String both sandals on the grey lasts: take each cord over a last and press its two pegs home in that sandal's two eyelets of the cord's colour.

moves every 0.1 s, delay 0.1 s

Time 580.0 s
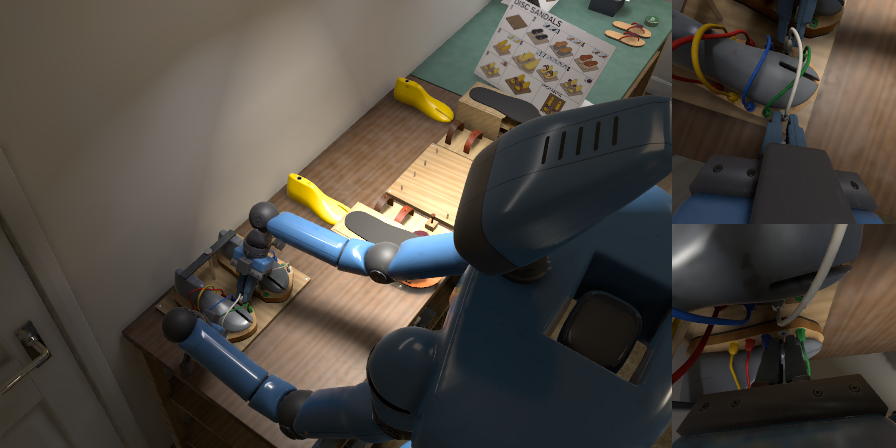C548 R444851496473587458585501447010e532802487 L433851470521587545589502454011e486817401

R500502500 L500501500
R500504499 L500502501
R500505499 L501504501
R500506500 L501506500
R500506500 L500507500
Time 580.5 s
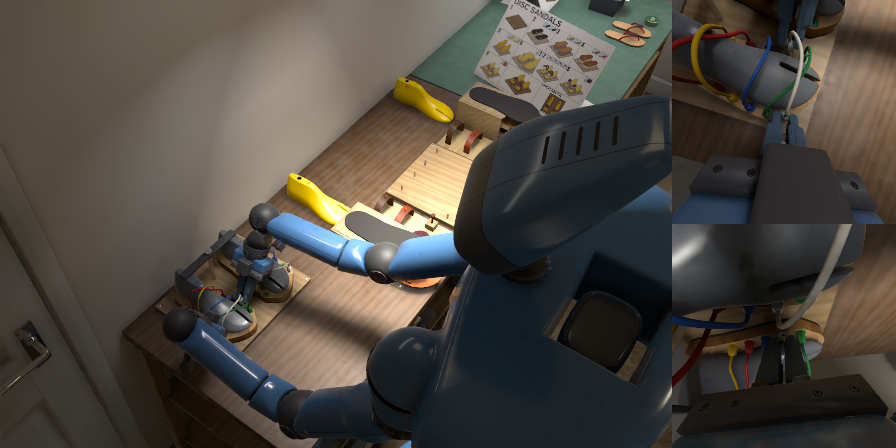C548 R444852496473587458585501447010e532802487 L433852470521587545589502454011e486817401

R500506500 L500506500
hold
L500504500
hold
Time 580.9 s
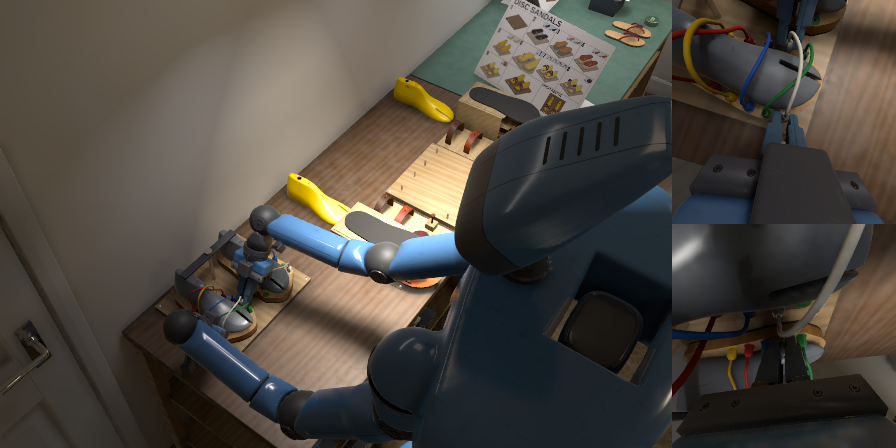C548 R444853496473587458585501447010e532802487 L433853470521587545589503454011e487817401

hold
R500510500501500499500 L500510500499500500500
R500516500501500498500 L500517500498500500500
R500516500501500498500 L500518500497500500500
R500517499501500497500 L500519500
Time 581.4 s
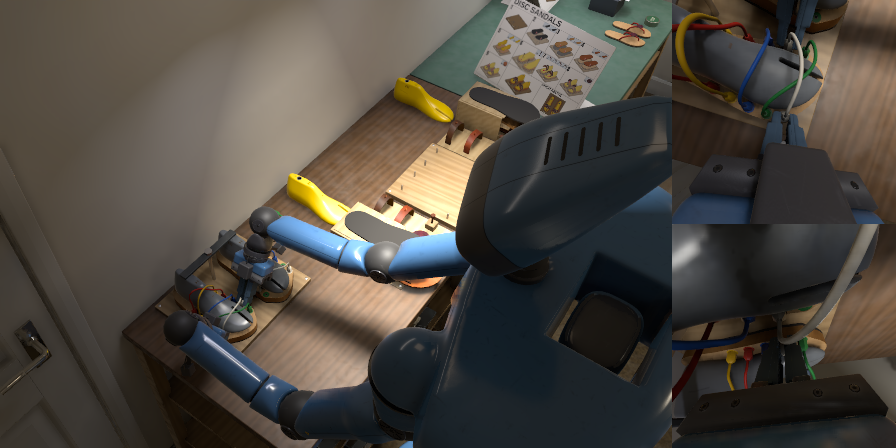C548 R444855496473587459585501447010e532801487 L433854470521587545589503454011e487817401

R500516500 L500518500
L500517500497500499500
hold
R501513500 L500512500
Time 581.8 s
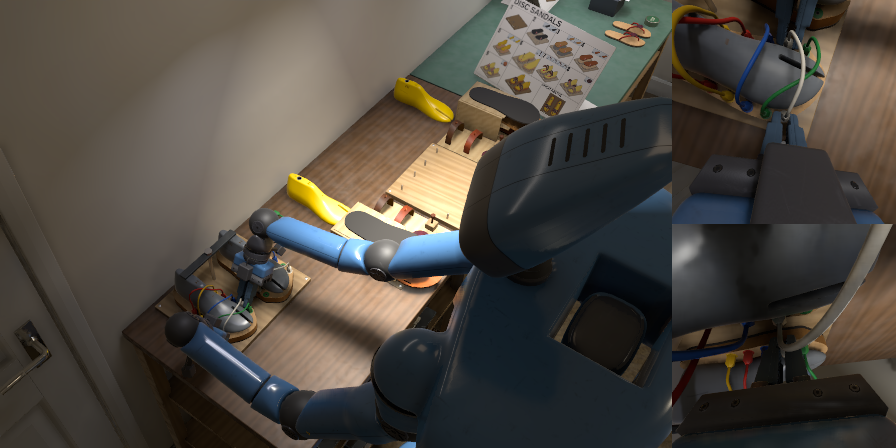C548 R444856496474587459585501447011e531800488 L433856470521587545589503454011e486817401

R501506500501500499500 L500505500499500500500
R501500500500500500500 L500499500500500500500
R501498500 L500497500
hold
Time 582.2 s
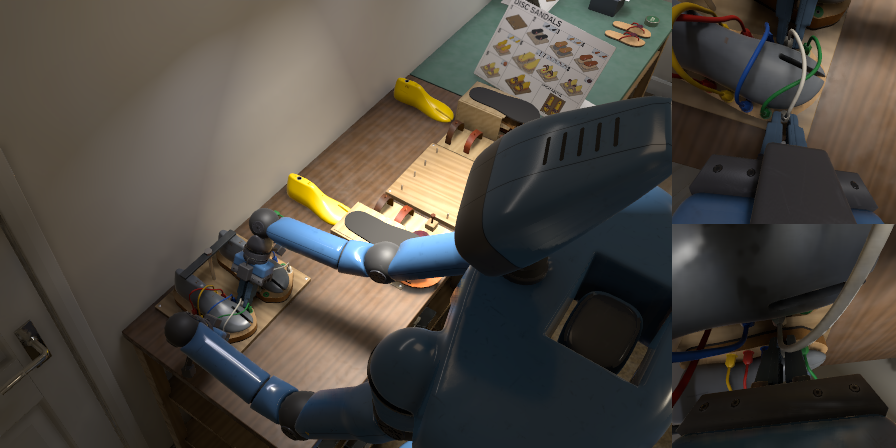C548 R444856496474587458585500447010e532802487 L433856470521587545589502454011e487818401

hold
R501498500500500501510 L500497500501499500510
R501498500500500501505 L500497500501500500505
hold
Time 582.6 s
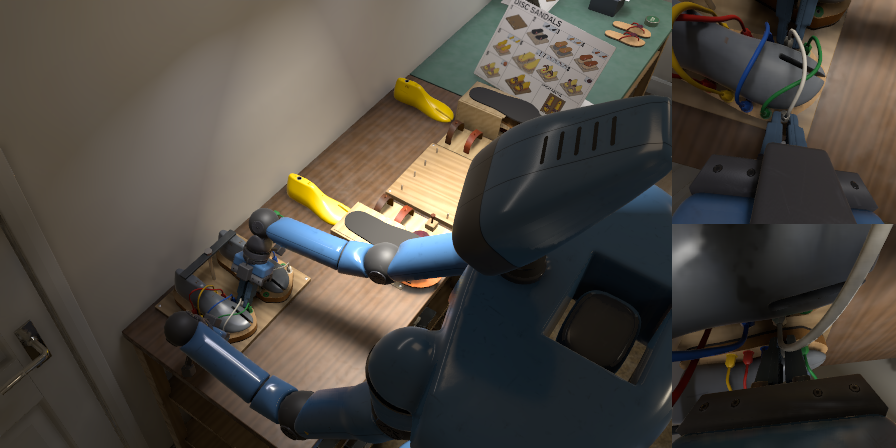C548 R444856496474587459585501447010e532802487 L433856470521587544589502454011e487818401

hold
hold
hold
R500501500
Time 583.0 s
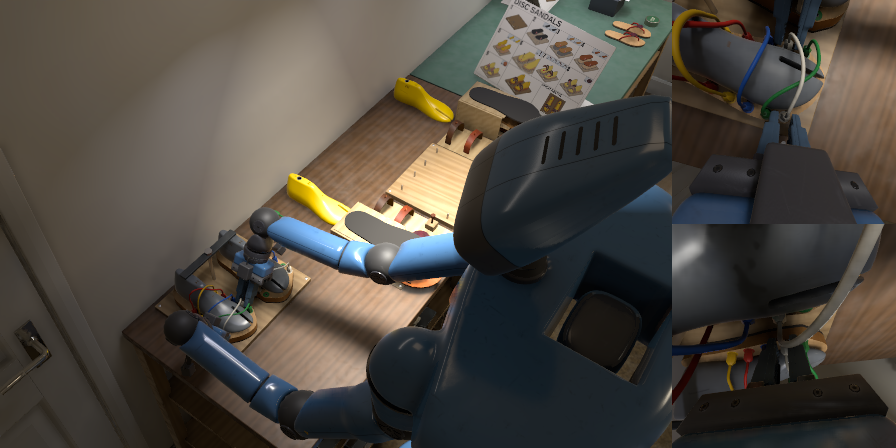C548 R444855496473587459585501447015e532802487 L433855470521587545589502454016e487817401

hold
hold
hold
hold
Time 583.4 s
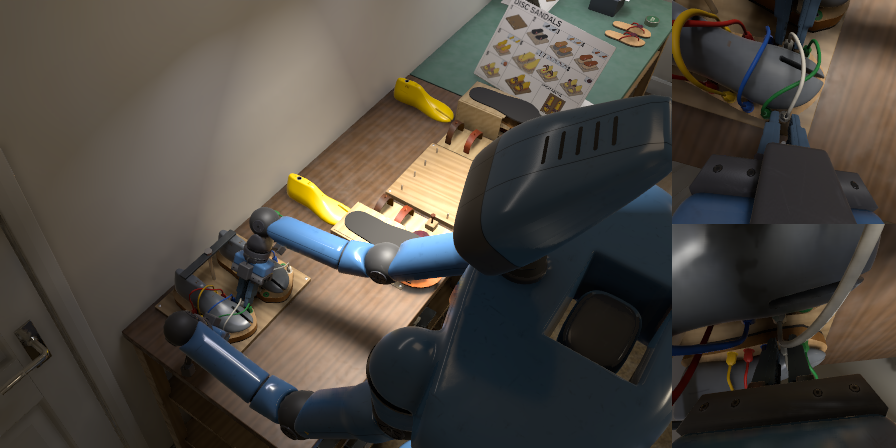C548 R444855496473587459585501447015e532802487 L433855470521587545589502454016e487817401

R500495500500500499500 L501494500499500499500
R500489500500500499492 L501488500498500499492
R500492499 L500491500
R501498499 L500498500
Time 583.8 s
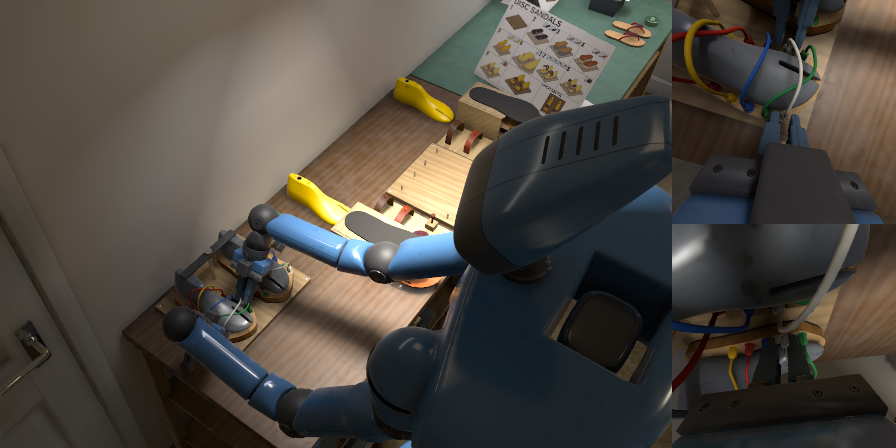C548 R444852496474587459585501447015e532802487 L433852470522587543589501454016e486817401

hold
R500502500 L500502500
R500508500501500499500 L500508500499500499500
R500514500501500498500 L500514500498500499500
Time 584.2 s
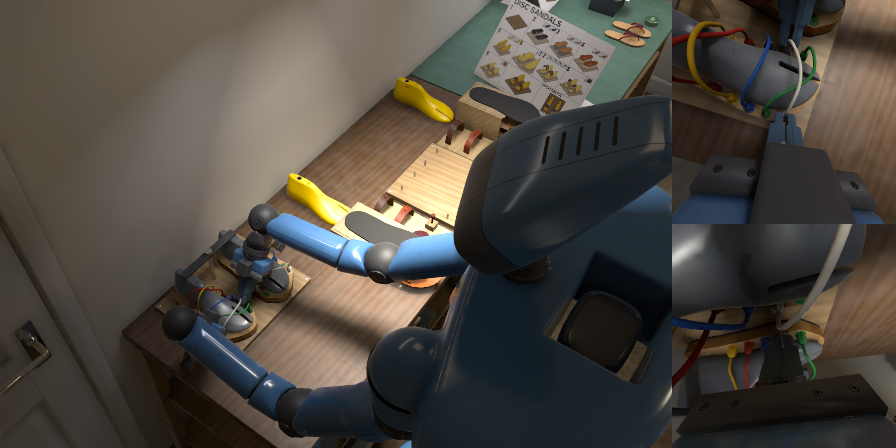C548 R444853496474587459585500447005e532802487 L433852470522587543589500454005e486817402

R500517500501500498500 L501517500498500500500
R501522500501500497500 L501522500497500500500
R500525499 L501525500496500499500
R500527499500500496500 L501527500495500498500
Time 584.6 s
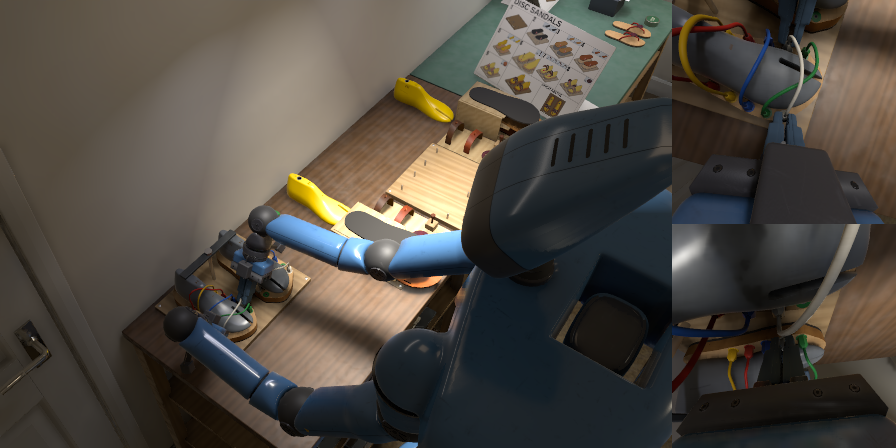C548 R444854496474588460585501447007e530799488 L433853470521588543589501454007e485816402

R500528499 L501527501
R500528499501499495497 L502528501496500498497
hold
R500526498501500496500 L502525501
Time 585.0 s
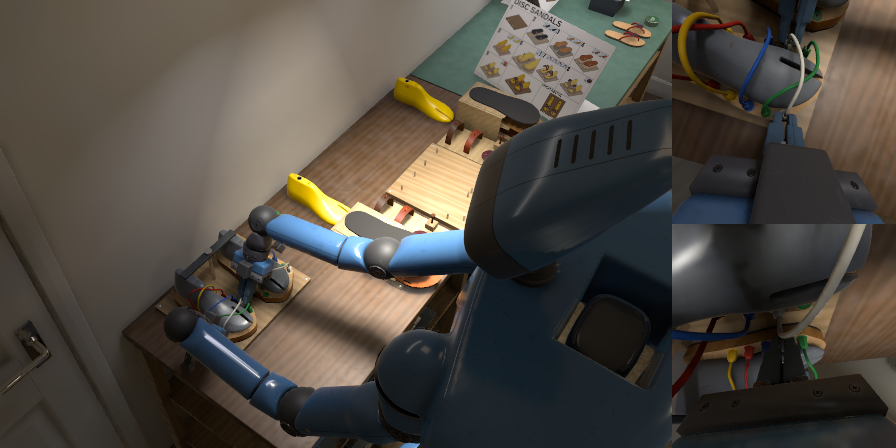C548 R444854496475588460585501448007e530798488 L433854470521588543589501454008e485815402

R500514498500500498506 L502513501498500498507
R500502499500500499510 L501502502500500498510
R499501497500500500513 L502500503500501499513
R499501497500500500500 L502500503500501500500
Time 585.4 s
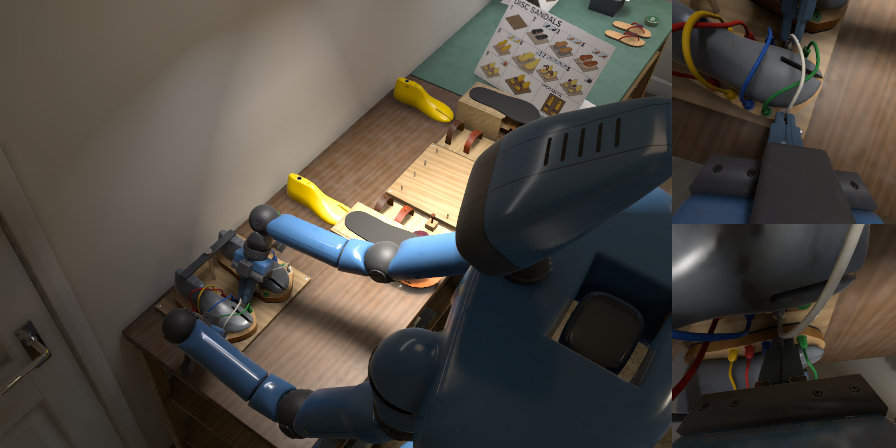C548 R444854497474588459585500447013e532801488 L433853470522587544589500455003e486817401

hold
L502500500
hold
hold
